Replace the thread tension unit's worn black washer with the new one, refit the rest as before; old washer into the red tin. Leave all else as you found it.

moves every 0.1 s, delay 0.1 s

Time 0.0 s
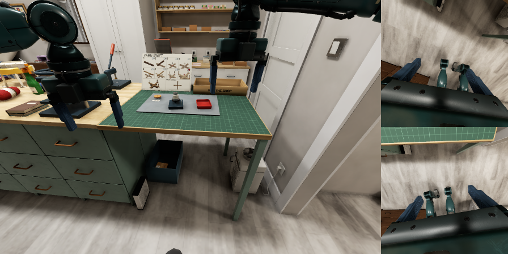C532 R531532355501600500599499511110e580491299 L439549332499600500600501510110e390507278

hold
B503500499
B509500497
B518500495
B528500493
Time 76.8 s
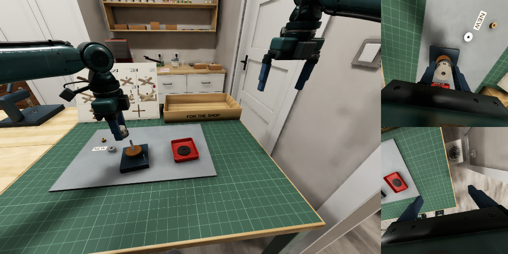C532 R568532359500600500599500511110e598497293 L446563344500600500483500599041e397510287

L495500499
L489501497
L480503495
L472504493
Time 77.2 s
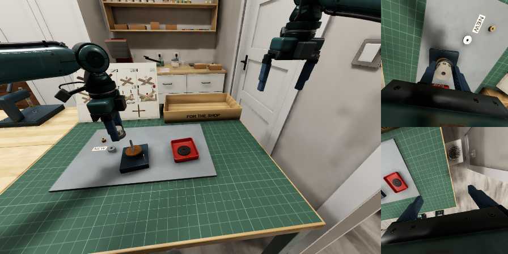C532 R568532359500600500599500511110e598497293 L443563343500600500483500599041e395511286

L464509492
L460515491e477509479
L467526492
L478534494500500501500
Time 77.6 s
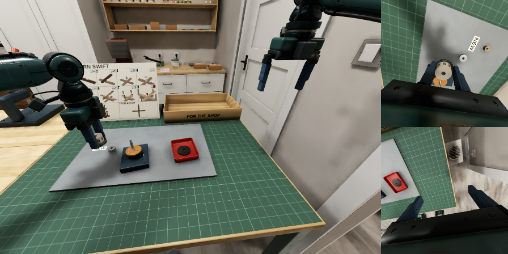C532 R568531359500600500599500511110e598497293 L427569340501600500483500598041e386514278

L488538497
L496536499
L499530500
L500521500
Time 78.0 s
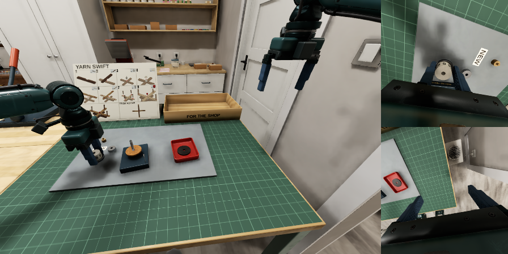C532 R568532359500600500599500511110e598497293 L423585338500600500483500599041e382521276

L500513500
L500508500500500500510
L500505500500500500507
hold
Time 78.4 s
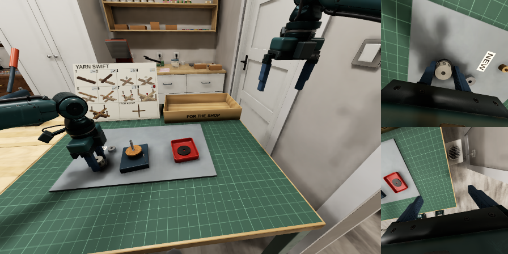C532 R568531359500600500599500511110e598497293 L423590338500600500483500599042e381524277

hold
L500499500
L500497500e501495499
L500494500
L501493500
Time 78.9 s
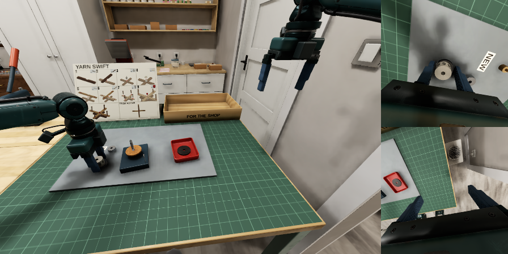C532 R568531359500600500599500511110e598497293 L423590338500600500483500599048e382523277

L500494500
L500497500
L500499500
L500500500500500500477
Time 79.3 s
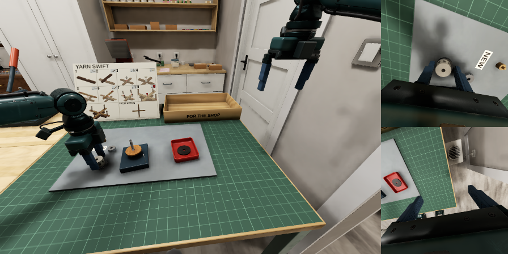C532 R568531359500600500599500511110e598497293 L423587338500600500483500599048e382522277

hold
hold
hold
hold
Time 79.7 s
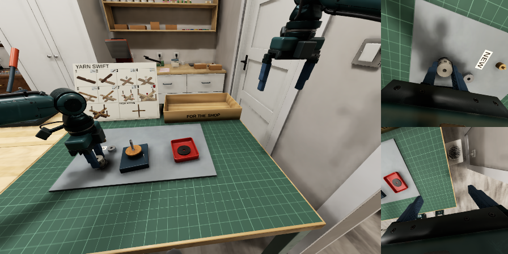C532 R568531359500600500599500511110e598497293 L423587338500600500483500599033e382522277

hold
L500500500500500500492
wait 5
L501500501500500500518
hold
hold
hold
